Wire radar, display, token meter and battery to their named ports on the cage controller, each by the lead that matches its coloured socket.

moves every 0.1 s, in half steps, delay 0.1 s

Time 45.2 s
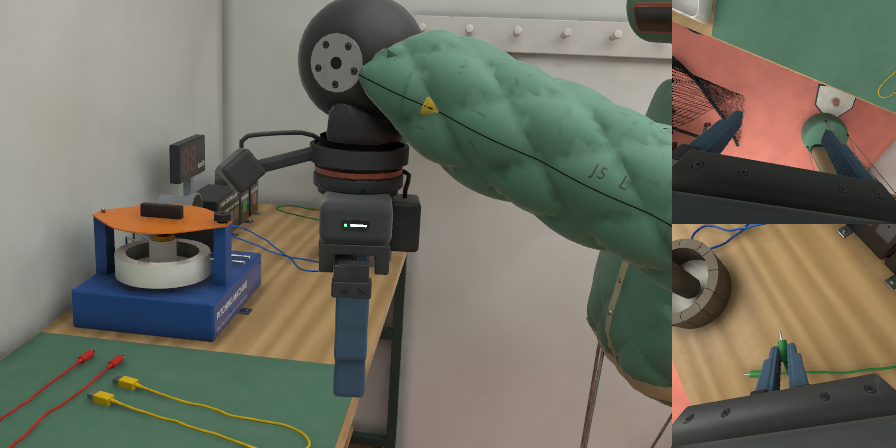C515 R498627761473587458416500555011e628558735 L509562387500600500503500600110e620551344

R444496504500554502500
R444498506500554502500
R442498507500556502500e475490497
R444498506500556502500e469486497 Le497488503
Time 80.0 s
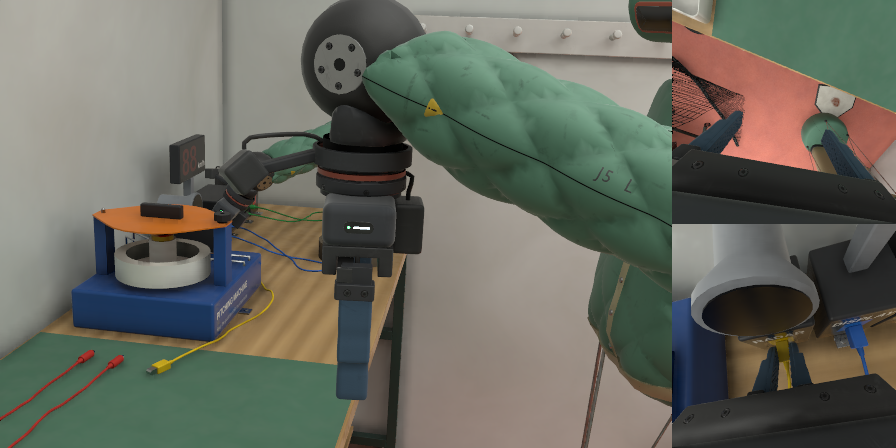C515 R428631678443582510517500599015e571547717 L510562386500600500503500600110e620551344

R498500502501500504500
hold
hold
hold
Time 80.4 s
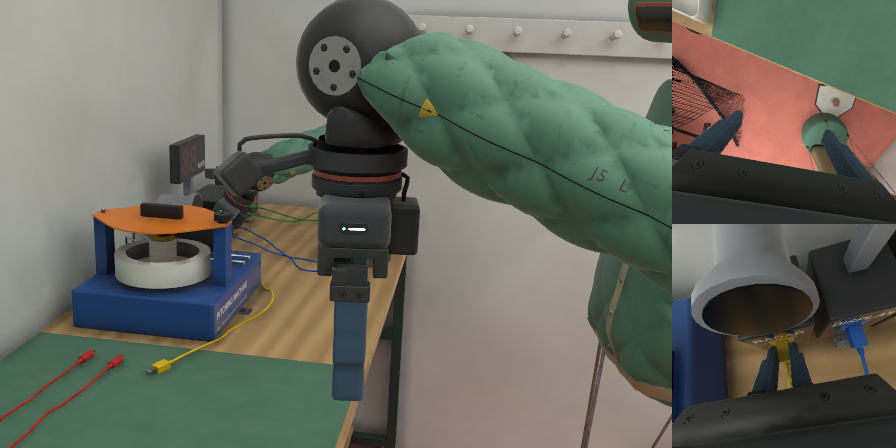C515 R428631677443581510517500599015e572547717 L509562386500600500503500600110e620550344

hold
hold
R496498499
R496498499499500504500
hold
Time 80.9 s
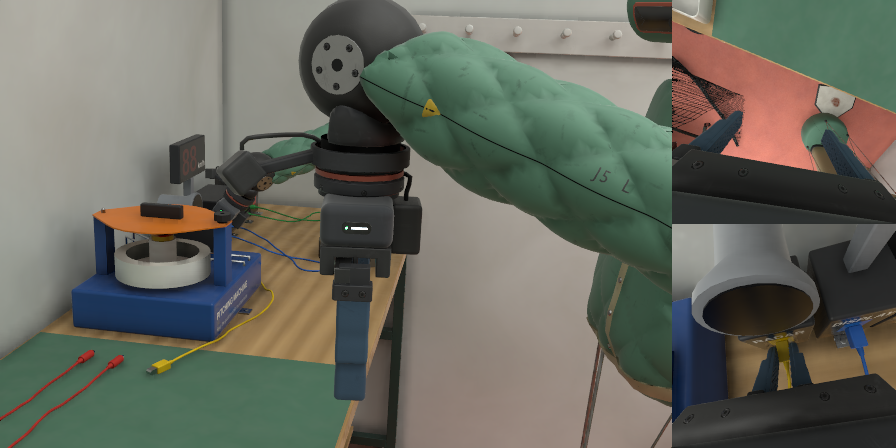C515 R428631678443582510517500599015e572547717 L509562386500600500503500600110e620551344

hold
R502498502500500500500
hold
hold
